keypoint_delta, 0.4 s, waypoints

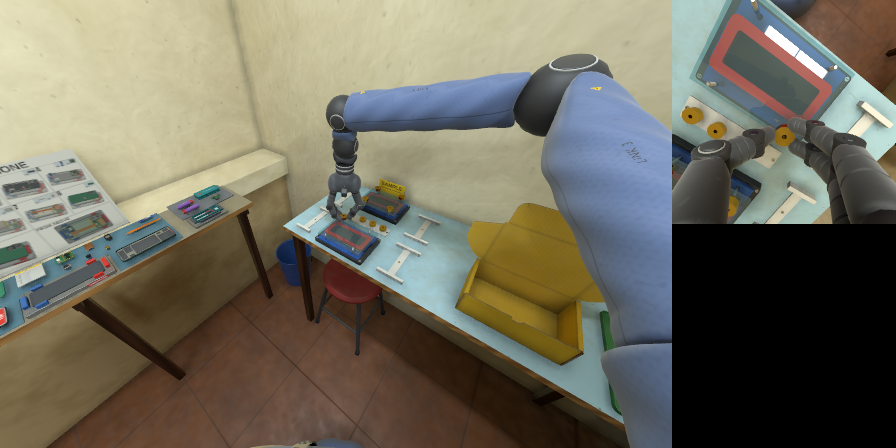R 28 515 665, 0 100 0, -99 0 10, 15, tips 0 -22 176, 15 14 178, -15 17 178. Base. Camera 581, 0 64 76, 100 0 0

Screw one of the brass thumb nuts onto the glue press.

R499500500480501487523501513t500506498i500496498m500494499 B500500499
